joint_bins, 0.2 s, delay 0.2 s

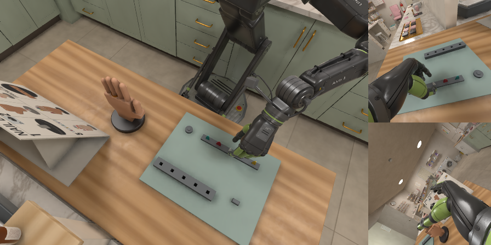R joints 22 35 20 108 -90 51 -121, 521 -299 341, 32 93 17, 94 -33 5, 96, tips 15 -12 123, 21 106 124, 4 106 125, -13 107 122, -28 104 102. L joints 53 77 -61 100 64 -45 56, 523 404 61, 13 -31 -94, -93 -36 0, 18, tips 15 -24 125, 16 -70 126, 6 -43 74, -10 -40 66, -21 -39 59. Torso joints 438. Base. Camera 806 459 643, -36 -33 -87, -69 72 1

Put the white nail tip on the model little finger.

128 128 128 128 128 128 128 255 128 128 128 128 128 128 128 128 128 128 128 128 128 128 128 125 126 127 125 128 132 128 22 128 128 128 129 130 128 128 128 128 128 128 128 128 128 128 128 128 128 128
